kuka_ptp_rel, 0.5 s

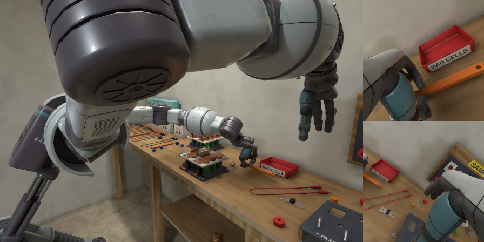R joints 59 118 -21 103 115 -54 2, 583 -637 312, 0 0 -100, 100 0 0, 119, tips 21 -14 152, 30 130 154, 6 130 155. L joints 119 -5 -92 79 47 -86 90, 774 -313 31, 5 0 -100, -100 -7 -5, 3, tips 24 -39 132, 28 -72 135, 8 -54 84. Torso joints 347. Base. Camera -54 -834 464, 60 77 -20, 78 -62 -3

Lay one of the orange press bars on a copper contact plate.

L: PTP_REL {A1 2.12, A2 11.08, A3 3.19, A4 11.46, A5 8.06, A6 15.36, A7 -25.80}
L: GRIP(0.0)
L: SET_middle({middle_x 0.0, middle_y -1.0, middle_z -3.3})
